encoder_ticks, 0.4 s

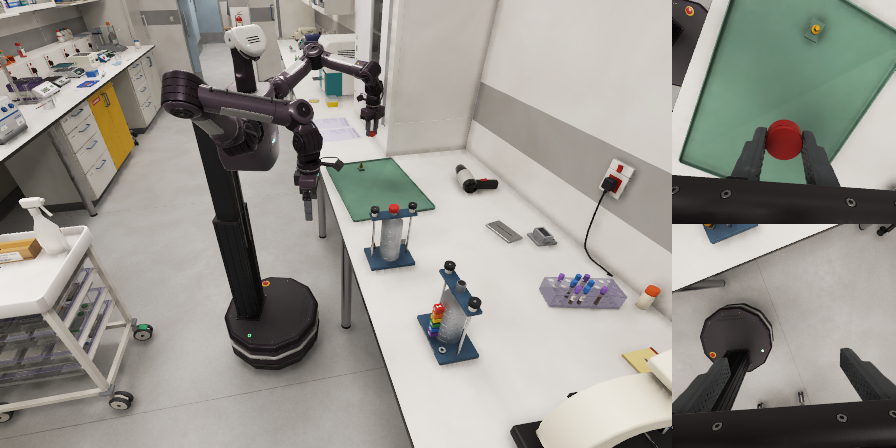R joints 15 133 -9 131 -66 37 130, 324 -378 314, 0 0 -100, 0 -100 0, 110. L joints 129 47 -131 89 -80 25 -106, 523 331 273, 0 0 -100, 77 63 0, 34. Torso joints 862. Base. Camera 465 -1270 901, -6 80 -59, 100 7 -1
2219,3565,1949,3541,1296,2465,3526,110,3512,2582,558,3059,1142,2337,846,34,862,0,0,2048

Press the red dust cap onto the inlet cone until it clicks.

2220,3566,1949,3540,1295,2467,3525,110,3529,2562,557,3062,1139,2358,862,0,861,0,0,2048
